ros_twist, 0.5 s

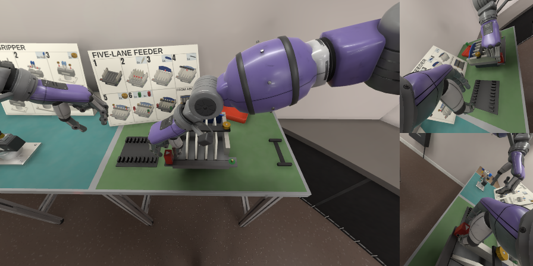R 400 94 123, 1 2 -100, 1 100 2, 19, tips 15 23 125, 15 71 125, 7 44 71, -10 41 66. L 452 298 198, 0 0 -100, -63 77 0, 35, tips 15 -21 124, 24 -72 126, 6 -72 125, -10 -40 66. Base. Head 0 50. Camera 158 0 505, 64 0 -76, 0 -100 0

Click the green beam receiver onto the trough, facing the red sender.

right_twist: {linear: {x: 0.004, y: -0.046, z: 0.072}, angular: {x: 0.00, y: 0.02, z: -0.09}}
right_gripper: {position: 0.019}
right_thumb: {thumb_x: 0.000, thumb_y: 0.000, thumb_z: 0.000}
right_index: {index_x: 0.000, index_y: 0.000, index_z: 0.000}
right_middle: {middle_x: -0.002, middle_y: 0.000, middle_z: 0.003}
right_ring: {ring_x: 0.000, ring_y: 0.000, ring_z: 0.000}
left_twist: {linear: {x: 0.000, y: 0.000, z: 0.000}, angular: {x: 0.00, y: 0.00, z: 0.00}}
left_gripper: {position: 0.036}
left_thumb: {thumb_x: 0.000, thumb_y: 0.000, thumb_z: 0.000}
left_index: {index_x: 0.000, index_y: 0.000, index_z: 0.000}
left_middle: {middle_x: 0.000, middle_y: 0.000, middle_z: 0.000}
left_ring: {ring_x: 0.000, ring_y: 0.000, ring_z: 0.000}
cmd_vel: {linear: {x: 0.000, y: 0.000}, angular: {z: 0.000}}
head: {pan: 0.00, tilt: 0.00}
